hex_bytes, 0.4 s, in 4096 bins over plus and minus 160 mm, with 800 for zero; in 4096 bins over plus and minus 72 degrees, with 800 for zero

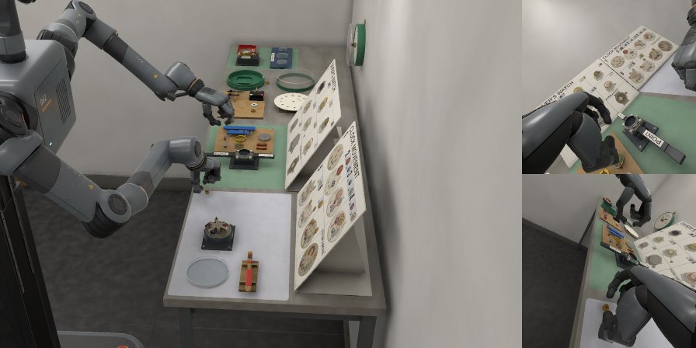R -165 1066 1553, 0 100 0, 47 0 88, 11, tips 17 26 108, 26 65 109, 6 44 75, -13 40 67. L -114 978 1788, 35 93 -14, -86 37 35, 9, tips 17 -28 107, 26 -64 109, 6 -43 74, -13 -40 66. Base. Camera 1092, 0 55 84, 100 -1 0

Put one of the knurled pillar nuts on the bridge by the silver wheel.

7978698DE7F37FC800E19800800800800800800800800800800800800800800800800800800E71800800800800800800800800800800800800800800800
